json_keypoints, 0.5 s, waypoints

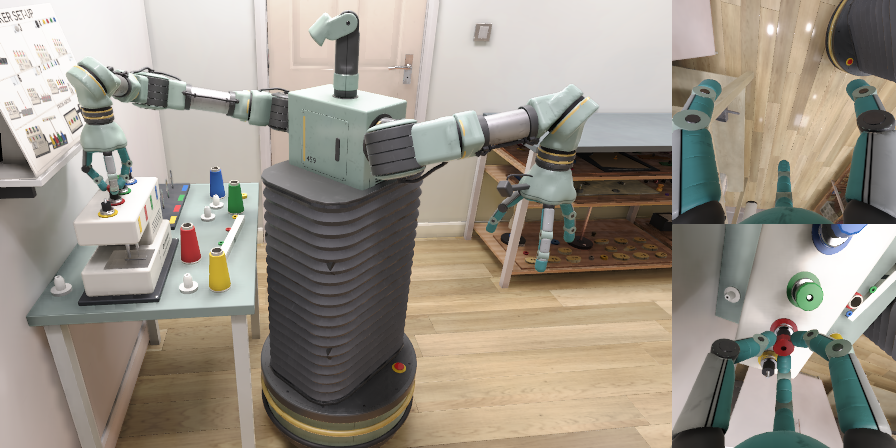R 563 -237 255, 0 0 -100, -67 74 0, 21, tips 0 -19 147, 16 8 147, -16 10 147. L 163 587 277, 0 0 -100, 0 -100 0, 142, tips 0 82 147, 71 -41 147, -71 -41 147. Base. Camera 989 814 698, -67 -58 -46, -66 75 3
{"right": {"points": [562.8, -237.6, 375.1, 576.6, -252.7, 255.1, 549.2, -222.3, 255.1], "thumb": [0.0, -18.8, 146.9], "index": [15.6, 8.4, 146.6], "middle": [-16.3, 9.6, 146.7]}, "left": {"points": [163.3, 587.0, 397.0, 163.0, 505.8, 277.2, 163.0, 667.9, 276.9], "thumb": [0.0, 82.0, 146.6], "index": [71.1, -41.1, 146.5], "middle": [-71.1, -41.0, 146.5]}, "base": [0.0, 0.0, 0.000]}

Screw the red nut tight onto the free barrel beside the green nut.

{"right": {"points": [562.8, -237.8, 374.8, 557.0, -249.2, 254.8, 568.2, -227.0, 254.7], "thumb": [0.0, -7.7, 141.9], "index": [2.4, 2.2, 139.7], "middle": [-3.1, 1.4, 140.0]}, "left": {"points": [163.3, 587.0, 397.0, 162.9, 505.8, 277.1, 162.9, 667.9, 276.9]}, "base": [-0.1, -0.1, 0.000]}
